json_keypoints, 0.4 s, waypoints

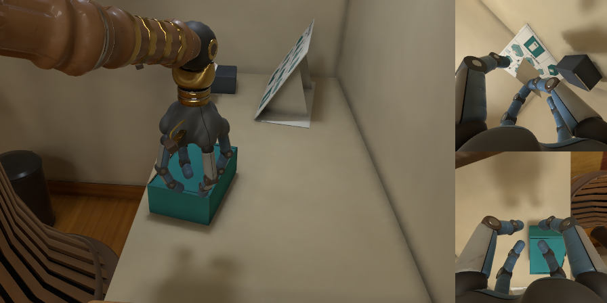R 443 -441 177, 0 0 -100, -14 99 0, 50, tips 0 -35 179, 35 0 179, 0 35 179, -34 0 179. L 630 276 184, 85 -40 -34, -31 15 -94, 0, tips 0 3 175, 70 0 179, 0 -13 173, -70 0 179. Base. Camera 251 -1121 689, 30 79 -53, 94 -34 3
{"right": {"points": [443.1, -441.1, 297.4, 448.1, -475.8, 177.4, 438.6, -406.7, 177.3], "thumb": [0.0, -34.7, 178.8], "index": [34.8, -0.1, 179.2], "middle": [0.5, 34.7, 179.1], "ring": [-34.4, 0.2, 178.5]}, "left": {"points": [528.1, 324.4, 225.6, 626.9, 277.9, 174.9, 633.2, 274.9, 193.6], "thumb": [0.0, 2.6, 175.0], "index": [69.9, 0.0, 178.8], "middle": [0.1, -12.8, 173.4], "ring": [-70.0, 0.2, 179.1]}, "base": [0.0, 0.0, 0.000]}

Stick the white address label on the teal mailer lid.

{"right": {"points": [443.0, -441.5, 297.2, 448.0, -475.9, 177.2, 438.6, -407.4, 177.1], "thumb": [0.0, -33.9, 178.4], "index": [34.6, -0.1, 179.3], "middle": [0.5, 34.6, 179.2], "ring": [-35.0, 0.2, 178.7]}, "left": {"points": [498.1, 215.6, 236.8, 594.7, 164.2, 186.5, 600.7, 161.0, 205.3], "thumb": [0.0, -3.6, 170.6], "index": [69.7, 0.0, 178.8], "middle": [-0.7, -7.1, 170.9], "ring": [-69.8, 0.2, 179.1]}, "base": [0.0, 0.1, 0.000]}
